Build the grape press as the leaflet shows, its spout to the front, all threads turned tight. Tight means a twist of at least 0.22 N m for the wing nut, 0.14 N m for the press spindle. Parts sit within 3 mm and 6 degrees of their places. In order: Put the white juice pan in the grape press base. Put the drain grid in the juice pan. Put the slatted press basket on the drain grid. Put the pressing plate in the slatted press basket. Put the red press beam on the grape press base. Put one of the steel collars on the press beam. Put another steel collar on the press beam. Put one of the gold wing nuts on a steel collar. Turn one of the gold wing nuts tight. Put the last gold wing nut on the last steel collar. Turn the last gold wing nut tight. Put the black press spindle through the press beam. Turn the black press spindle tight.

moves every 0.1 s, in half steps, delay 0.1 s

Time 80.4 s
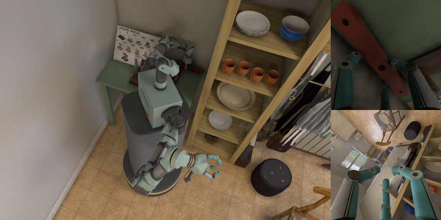C557 R572770353583556502490511599030t500477647i520511647m480511647e491799342 L572919641502600505461506408069t500513648i547467650m453468650e520821610

L492354494501488498500e453406531
L483336490499480497500
L472328485496466498500
L458330481496452498500
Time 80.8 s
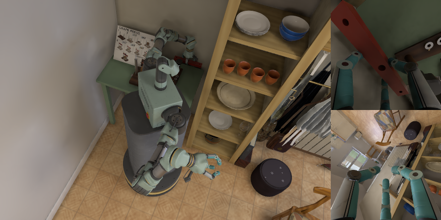C557 R572770353583556502490511599030t500477647i520511647m480511647e491799342 L572902641503600506465506407069t500513648i547467650m453468650e513809614

L445336475496432498500
L432344471495418498500
L421360466495406498500
L414376463495398498500
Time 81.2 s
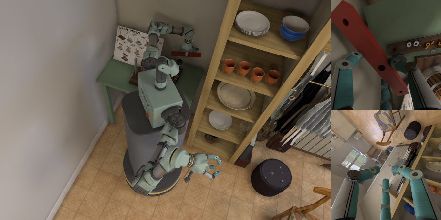C557 R572770353583556502490511599030t500477647i520511647m480511647e491799342 L563874637502600504501504400069t500513648i547467650m453468650e498797617

L408396460494394499500
L406412459494394499500
L403428458494394499500
L401438457496394500500
